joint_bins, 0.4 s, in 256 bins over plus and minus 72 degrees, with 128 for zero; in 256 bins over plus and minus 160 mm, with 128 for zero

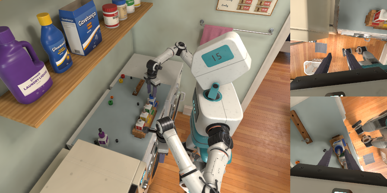R joints 116 53 -104 111 -74 91 12, 416 -241 169, 0 0 -100, -69 72 0, 50. L joints 122 67 -92 124 -64 105 -120, 327 278 239, 0 0 -100, 0 -100 0, 60. Torso joints 361. Base. Camera 354 735 1121, 8 -70 -71, -99 -10 -1

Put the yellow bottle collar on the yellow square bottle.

138 125 133 120 139 140 126 100 128 128 128 128 128 128 128 119 128 128 128 128
